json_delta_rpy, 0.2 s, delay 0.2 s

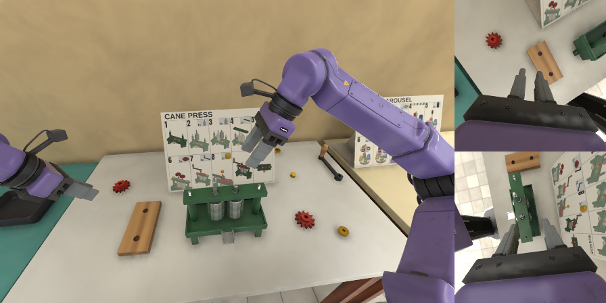R 440 -194 269, 11 44 -89, 97 -23 1, 50. L 534 213 182, 27 -37 -89, -80 -60 1, 22. Base. Camera 132 -28 539, 75 -26 -60, -33 -95 0

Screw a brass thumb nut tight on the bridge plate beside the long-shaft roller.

{"right": {"position": {"x": 17.7, "y": -41.2, "z": -11.6}, "rotation": {"roll": 0.6, "pitch": -0.2, "yaw": -7.7}}}
